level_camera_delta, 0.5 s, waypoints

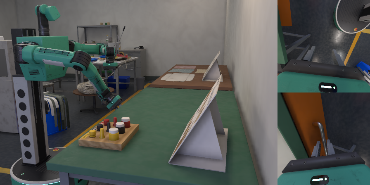R -109 534 1732, 69 70 -20, -67 72 20, 22. L -232 338 2075, -1 100 -1, -96 0 29, 60. Base. Camera 1250, 0 22 98, 100 2 0

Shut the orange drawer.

R500500500500500500508 L500501500500500500500 B500500500
